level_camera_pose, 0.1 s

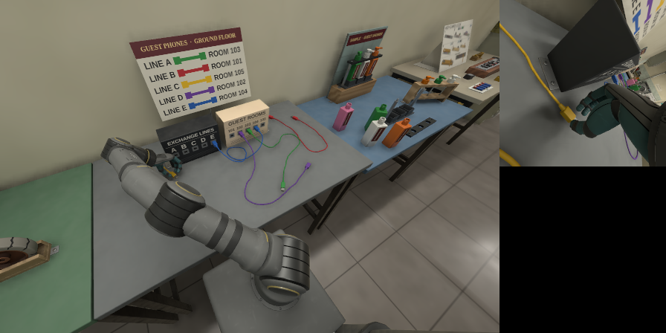R -298 551 449, 12 99 -9, 60 0 80, 18, tips 13 25 104, 18 55 105, 3 57 104. Base. Camera 579, 0 75 66, 100 0 0
R425638362512599491560500580018t500500500i500500500m500500500 B500500500

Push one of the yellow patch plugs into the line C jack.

R424642363512599491560500580024t500496501i500503501m500501501
